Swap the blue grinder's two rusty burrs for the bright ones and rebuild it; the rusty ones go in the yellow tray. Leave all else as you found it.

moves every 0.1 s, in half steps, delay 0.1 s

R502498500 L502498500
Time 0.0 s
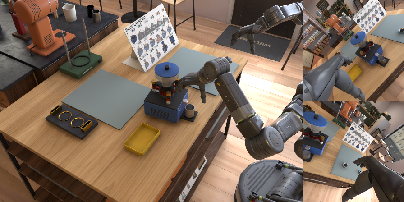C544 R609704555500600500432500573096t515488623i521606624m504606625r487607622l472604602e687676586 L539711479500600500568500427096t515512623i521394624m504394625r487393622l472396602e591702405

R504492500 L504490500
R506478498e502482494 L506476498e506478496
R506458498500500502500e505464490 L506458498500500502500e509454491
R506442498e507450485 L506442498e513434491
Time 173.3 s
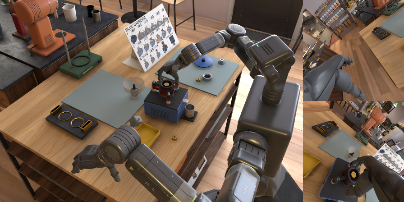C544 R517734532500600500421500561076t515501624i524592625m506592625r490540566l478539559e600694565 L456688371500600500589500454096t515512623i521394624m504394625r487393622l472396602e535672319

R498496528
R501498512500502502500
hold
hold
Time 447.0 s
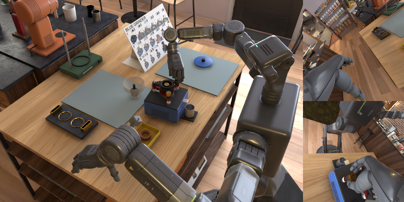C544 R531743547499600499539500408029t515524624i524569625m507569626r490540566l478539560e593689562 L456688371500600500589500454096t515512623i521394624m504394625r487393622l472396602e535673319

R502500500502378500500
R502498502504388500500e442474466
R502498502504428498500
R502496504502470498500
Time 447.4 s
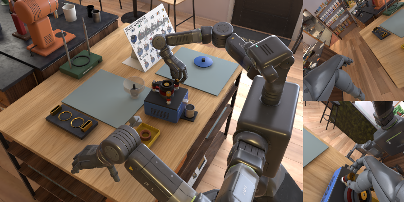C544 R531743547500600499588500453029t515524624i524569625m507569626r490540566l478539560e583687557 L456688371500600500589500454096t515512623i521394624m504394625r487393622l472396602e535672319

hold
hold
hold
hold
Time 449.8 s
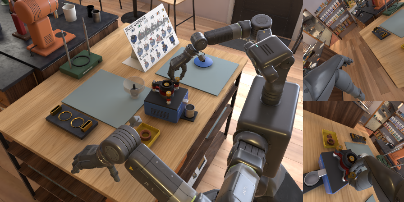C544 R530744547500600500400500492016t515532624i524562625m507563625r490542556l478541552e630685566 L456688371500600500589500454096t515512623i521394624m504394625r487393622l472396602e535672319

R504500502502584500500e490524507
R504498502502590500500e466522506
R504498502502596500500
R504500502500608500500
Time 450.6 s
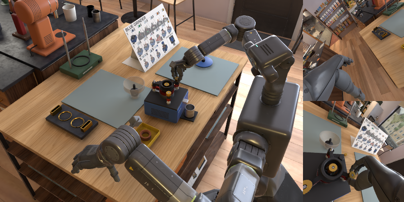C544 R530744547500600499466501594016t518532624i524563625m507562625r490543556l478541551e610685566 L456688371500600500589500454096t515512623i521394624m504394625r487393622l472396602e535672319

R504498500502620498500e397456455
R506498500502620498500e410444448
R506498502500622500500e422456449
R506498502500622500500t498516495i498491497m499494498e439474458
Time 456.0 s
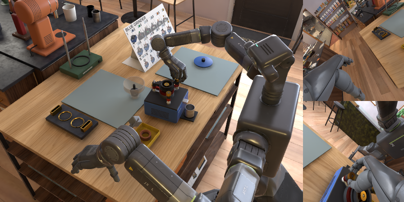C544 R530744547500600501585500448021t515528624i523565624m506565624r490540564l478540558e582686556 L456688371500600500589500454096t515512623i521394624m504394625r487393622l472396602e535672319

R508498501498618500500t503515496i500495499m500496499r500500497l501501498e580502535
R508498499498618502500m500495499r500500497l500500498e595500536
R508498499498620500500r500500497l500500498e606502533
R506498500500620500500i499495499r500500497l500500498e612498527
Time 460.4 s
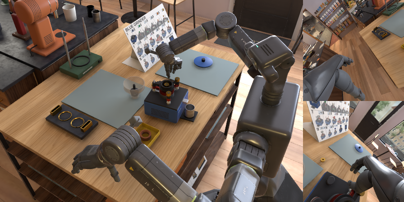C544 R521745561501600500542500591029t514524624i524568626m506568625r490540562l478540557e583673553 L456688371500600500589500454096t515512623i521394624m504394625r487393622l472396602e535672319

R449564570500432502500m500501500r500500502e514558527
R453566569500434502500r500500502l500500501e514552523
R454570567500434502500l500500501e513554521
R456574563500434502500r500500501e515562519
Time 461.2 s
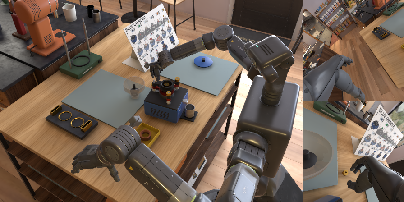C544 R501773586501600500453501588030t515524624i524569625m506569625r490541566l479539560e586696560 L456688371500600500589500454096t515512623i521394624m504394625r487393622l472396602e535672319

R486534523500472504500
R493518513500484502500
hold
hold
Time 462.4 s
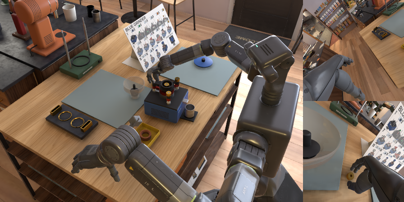C544 R499785589500600500442500581034t514522624i524571625m506571625r490541566l479539560e584702559 L456688371500600500589500454096t515512623i521394624m504394625r487393622l472396602e535672319

hold
hold
hold
Rt501503500i500497500m500497500
Rt501509500i500492500m500492500
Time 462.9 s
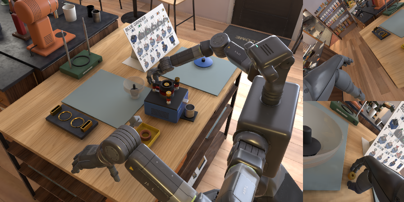C544 R499786589500600500442500581033t515523624i524571625m506571625r490541566l479539560e584703559 L456688371500600500589500454096t515512623i521394624m504394625r487393622l472396602e535672319

Rt500512500i500488500m500488500
Rt500503499i500498499m500498499
Rt501508498i499497499m500497498r500500498l500500498
Rt501515495i499495498m499494497r500500497
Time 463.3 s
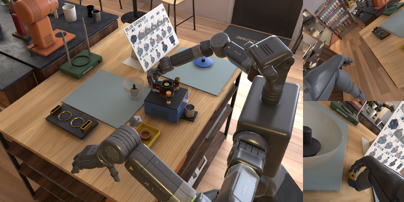C544 R499786589500600500442500581020t515529624i524564625m506564625r490541566l479539560e584703559 L456688371500600500589500454096t515512623i521394624m504394625r487393622l472396602e535672319

R502498502t501516495i499493498m499492497l501500497
Ri499492498m500492497r500500497
R502490502t501513496r500500497l501501497
R502480500500498500500r500500497
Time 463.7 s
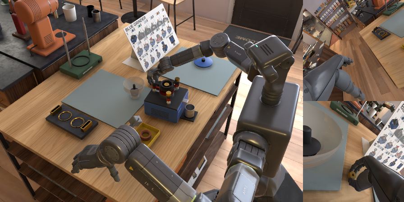C544 R499786589500600500442500581016t516532623i524563625m506564625r490540562l479539556e584703559 L456688371500600500589500454096t515512623i521394624m504394625r487393622l472396602e535672319

R502466498500482502500r500500497l500500498
R501454492500462500500r500500497l500500498
R503442478500442500500
R503432462500428500500r500501498l500501498e549470519
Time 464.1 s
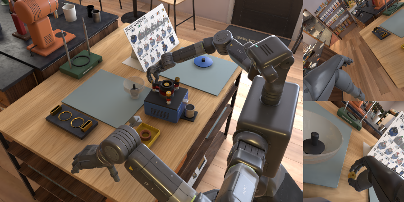C544 R499778587501600500425500566016t516532623i524563625m506564625r491540558l479540553e590699562 L456688371500600500589500454096t515512623i521394624m504394625r487393622l472396602e535672319

R505430450498420500500e549476517
R504430444498418500500e543486513
R504428440498414500500r499501499l500501499e531500510
R502426442500412502500e518502505
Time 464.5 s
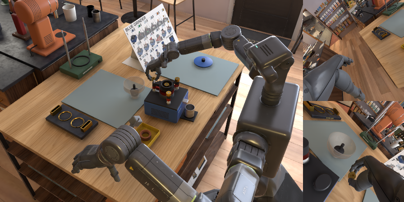C544 R500766578501600500403501524016t516532623i524563625m506564625r491541557l479541552e597696564 L456688371500600500589500454096t515512623i521394624m504394625r487393622l472396602e535673319

R502426440498412502500
R504430438498412500500t500513496r500502499
R502426438498410498500
R502428438498410498500
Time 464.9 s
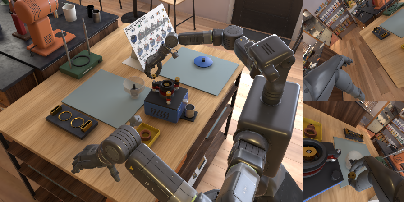C544 R500752566500600501406500465016t515532624i524563625m506564625r490543556l478541551e598697565 L456688371500600500589500454096t515512623i521394624m504394625r487393622l472396602e535672318

R502430436498410498500e440488476
R504436434498414500500e434478472
R504442434498420500500e434478468
R504452438500428498500
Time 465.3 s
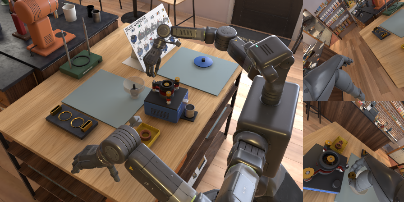C544 R500739554499600500442500419016t515532624i524563625m506564625r490543556l478541551e588695561 L456688371500600500589500454096t515512623i521394624m504394625r487393622l472396602e535672319

R505468450500444498500
R503478462500460498500
R505488480498478498500
hold
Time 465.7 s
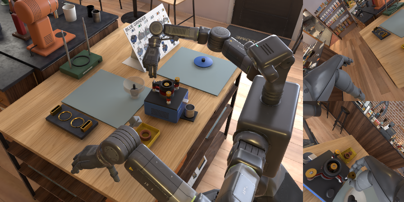C544 R500733544500600500475500403016t515532624i524563625m506564625r490543556l478541551e577692555 L456688371500600500589500454096t515512623i521394624m504394625r487393622l472396602e535672319

hold
R504498502500500500500
hold
R502504502
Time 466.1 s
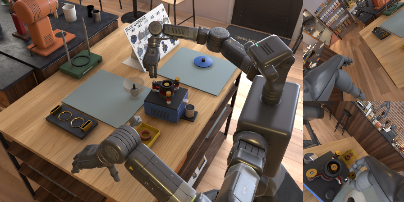C544 R501733544500600500476500403016t515532624i524563625m506564625r490543556l478541551e577692554 L456688371500600500589500454096t515512623i521394624m504394625r487393622l472396602e535672319

R500518506
R501532510
R501536508
R502534504
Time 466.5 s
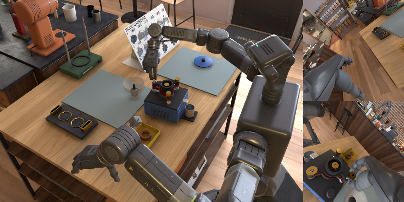C544 R500737545500600500476500403016t515532624i524563625m506564625r490543556l478541551e577694554 L456688371500600500589500454096t515512623i521394624m504394625r487393622l472396602e535672319

R502530502
R502520500
R504510500
hold
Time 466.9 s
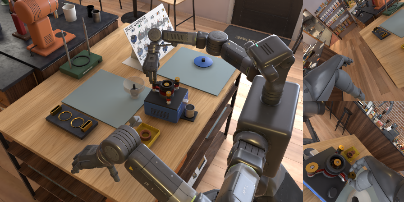C544 R500743545500600500476500403016t515532624i524563625m506564625r490543556l478541551e577697555 L456688371500600500589500454096t515512623i521394624m504394625r487393622l472396602e535672319

hold
R502500502500546500500e544490527
R502500502502590500500
R504500502500612502500
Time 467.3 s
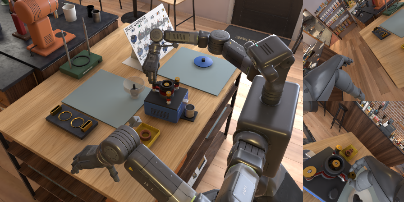C544 R500743545501600500459501409016t515532624i524563625m506563625r490543556l478541551e579697556 L456688371500600500589500454096t515512623i521394624m504394625r487393622l472396602e535672319

R504500502500610502500e588466534
R502500502498600502500
R502500502498590502500e545448507
R502500502498584502500
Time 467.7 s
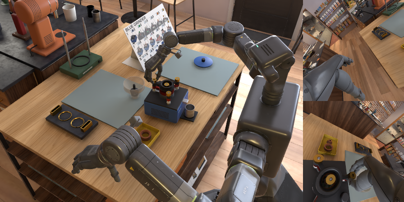C544 R500743545500600500409501458016t514532624i524563625m506564625r490543556l478541551e597691564 L456688371500600500589500454096t515512623i521394624m504394625r487393622l472396602e535672319

R502500502500582500500t502514496i498493498
R502500504500580500500
R502500504500582500500e487486493
R502500502500590500500e472512494
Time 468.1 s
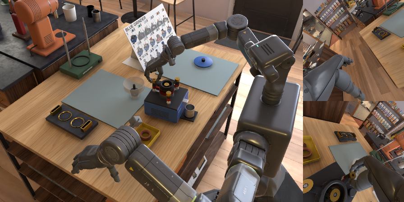C544 R500743545500600500401500512016t515532624i524563625m506564625r490543556l478541551e600681563 L456688371500600500589500454096t515512623i521394624m504394625r487393622l472396602e535672319

R500500504500604500500
R500500504500614500500
R500500504500620500500
R502500504500622500500
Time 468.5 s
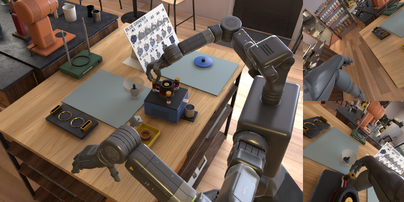C544 R500743545500600499440500580016t516532624i524563625m506563624r490543556l478541551e587681558 L456688371500600500589500454096t515512623i521394624m504394625r487393622l472396602e535672319

R502500504500622500500e400486437
R502500504500622498500
R502500504502622498500e411504430
R504502502500620498500m500495498e417508427
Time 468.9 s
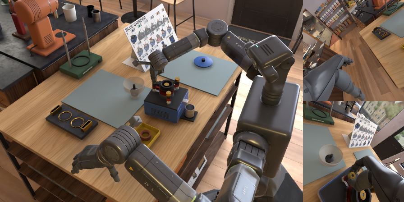C544 R500743545499600500508500600016t516531624i523562625m506562624r490543556l478541551e573680549 L456688371500600500589500454096t515512623i521394624m504394625r487393622l472396602e535672319

R504500502500620498500e423508423
R504500502500618500500e429510423
R504500502500610500500
R504500500500592500500e450526439
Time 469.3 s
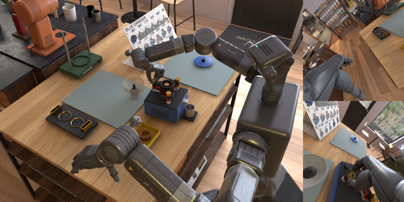C544 R500743545500600501578500563016t515531624i523562625m506563624r490543556l478541551e558682535 L456688371500600500589500454096t515512623i521394624m504394625r487393622l472396602e535672319

R504500500498554500500
hold
R504500500498504502500
hold
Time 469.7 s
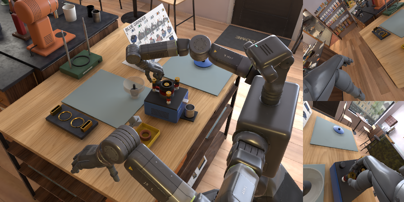C544 R500743545500600501594500534016t515531624i523562625m506563624r490543556l478541551e552685527 L456688371500600500589500454096t515512623i521394624m504394625r487393622l472396602e535672319

hold
R504500500498498500500t500514496i499494498m500495499
R504500500498490500500t500506498i500497499m500498499
R504500502498454500500t500499500i500501500m500500499e519464515
R504500502498416500500t500499500m500501500
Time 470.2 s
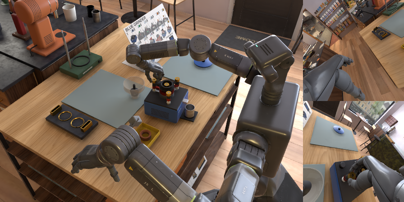C544 R500743545500600501593500536017t515531624i524562625m506563625r490543556l478541551e552685527 L456688371500600500589500454096t515512623i521394624m504394625r487393622l472396602e535672319

R504498502500392500500t500498500i500502500m500502500
R502498500500388500500t500498500i500502500m500503500
R502498500498388500500t499498500i500504500m500504500e563450548
R502498500498386500500t499498500m500502500e570468557
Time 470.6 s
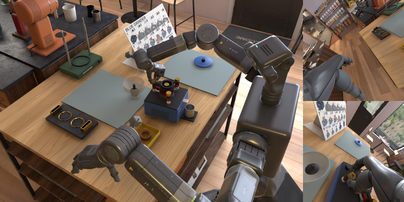C544 R500743545500600501554499584023t516527624i524564625m506565624r490543556l478541551e561674535 L456688371500600500589500454096t515512623i521394624m504394625r487393622l472396602e535672319

R504498500500388500500m500501500r500498502l500499501
R502498500500388502500i500502500m500501500r500499503l500499503
R502496500498388502500m500501501r500498506l501497504
R502498500498388500500m500501501r500499504l501499505
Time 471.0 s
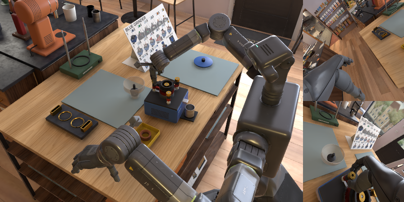C544 R500743545500600500480500598027t515525624i524568625m506567624r490542558l478541552e576670547 L456688371500600500589500454096t515512623i521394624m504394625r487393622l472396602e535672319

R504500502500388500500e586520554
R502498502500390502500r500500502l500500502
R502496502498400502500r500500502l500500502
R500498502498410500500r500500502
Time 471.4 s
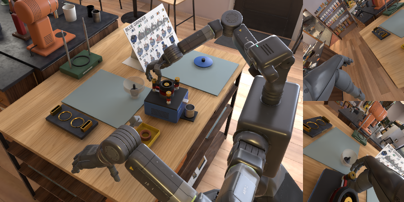C544 R500743545501600501412500548028t515525624i524569625m506569625r490541563l479539557e595675559 L456688371500600500589500454096t515512623i521394624m504394625r487393622l472396602e535672319

R500498504498418500500r500500502l500500502
R498498504498422502500r500500502
R500500504498422502500e507562518
R500500504498420500500r500499501e495584514 Le500500500
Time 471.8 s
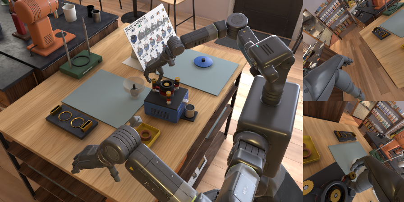C544 R500743545500600501400500494028t515525624i524569625m506569625r490541565l478539560e600684563 L456688371500600500589500454096t515512623i521394624m504394625r487393622l472396602e535672319

R502500502500414500500e476596508
R502498504500408500500e458586495
R502502502500398500500
R500498500498398500500
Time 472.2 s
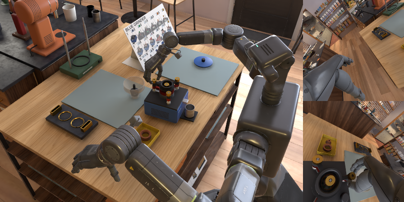C544 R500743545501600500421501439028t515525624i524569625m506569625r490540566l478539560e592700563 L456688371500600500589500454096t515512623i521394624m504394625r487393622l472396602e535672319

R500498498498430502500
hold
R504498502502494500500
hold
